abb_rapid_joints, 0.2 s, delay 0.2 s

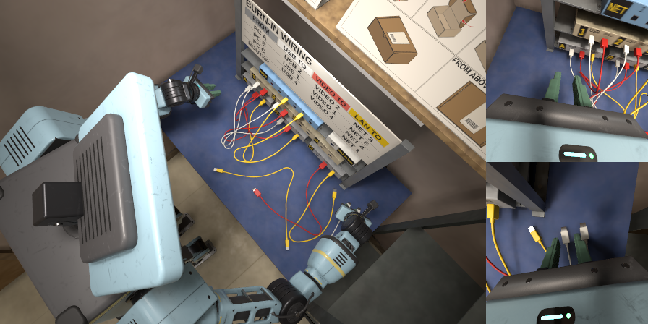R joints 53 37 -33 59 55 -59 -16, 625 -411 42, 47 15 -87, 30 -95 0, 28. L joints 32 28 -22 122 14 -87 32, 514 243 185, 72 0 -70, -1 -100 -1, 24. Torso joints 501. Base. Camera 222 -250 1166, 19 21 -96, 76 -65 0
T_ROB_R: MoveAbsJ [53.2,37.0,-33.0,59.2,55.4,-59.5,-16.1], vmax, fine, tool0;
T_ROB_R: g_MoveTo 27.8;
T_ROB_L: MoveAbsJ [32.2,28.5,-22.3,121.8,13.8,-87.0,32.0], vmax, fine, tool0;
T_ROB_L: g_MoveTo 23.8;
Set_torso [501.4];
Set_base [0.0,0.0,0.0];

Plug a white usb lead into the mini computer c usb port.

T_ROB_R: MoveAbsJ [53.1,36.3,-33.2,58.3,54.9,-58.4,-16.3], vmax, fine, tool0;
T_ROB_L: MoveAbsJ [32.2,28.5,-22.3,121.8,13.9,-87.0,31.9], vmax, fine, tool0;
Set_base [0.2,0.0,0.0];
